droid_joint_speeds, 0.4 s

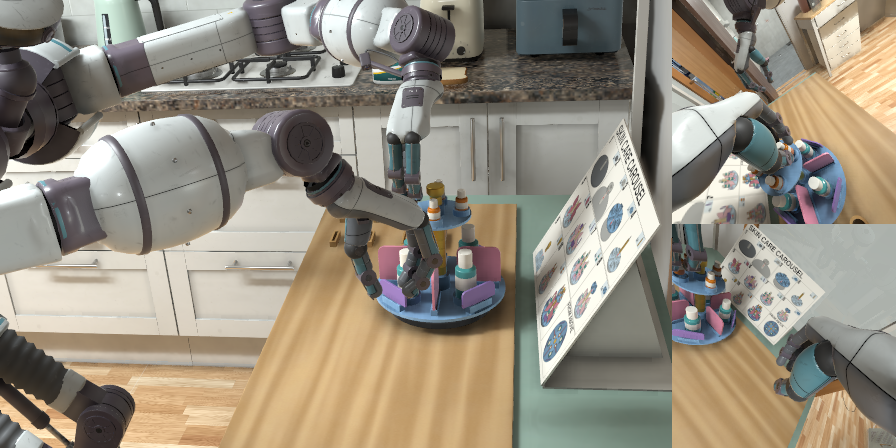R joints 143 60 -104 102 -95 58 -153, 808 -291 214, 0 0 -100, 95 31 0, 24, tips 21 36 154, 34 79 154, 9 80 154. L joints 133 33 -92 81 125 -65 -49, 806 12 222, 2 -6 -100, 2 100 -6, 10, tips 22 -42 153, 34 -71 154, 9 -74 154. Torso joints 330. Base. Camera 963 -1377 821, -18 89 -42, 98 16 -8

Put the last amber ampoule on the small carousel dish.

[0.00, 0.00, 0.00, 0.00, 0.00, 0.00, 0.00, 0.80, 0.000, 0.000, 0.000, 0.000, 0.000, 0.000, 0.000, 0.000, 0.000, -0.02, 0.00, 0.00, 0.01, -0.02, 0.02, 0.00, 1.00, 0.000, 0.000, 0.000, 0.000, 0.000, 0.000, 0.000, 0.000, 0.000, 0.000, 0.000, 0.000, 0.000]
